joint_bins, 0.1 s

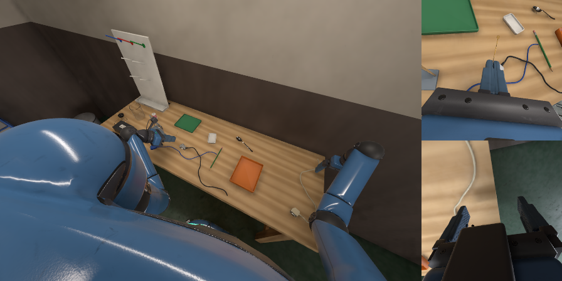R joints 13 36 78 -1 -110 -14, 628 -348 61, 7 -3 -100, 1 -100 3, 94. L joints 58 9 109 55 -108 124, 432 455 84, 65 -42 -63, -42 -89 16, 0. Torso joints 594. Base. Camera 96 35 713, 54 28 -79, 47 -88 0

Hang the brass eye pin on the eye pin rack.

128 128 128 128 128 128 255 141 131 120 134 131 117 13 128 128 128 128
